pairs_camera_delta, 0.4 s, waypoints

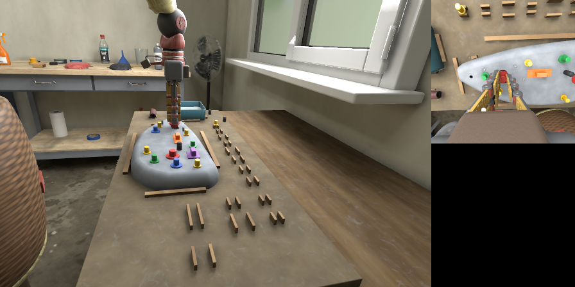R -136 -88 785, -4 92 39, 22 39 -89, 15. Base. Camera 326, 5 -92 -39

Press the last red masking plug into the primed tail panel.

position x=+0 y=-1 z=+0 rotation rx=+0.0 ry=+0.0 rz=+0.1 grip=-15
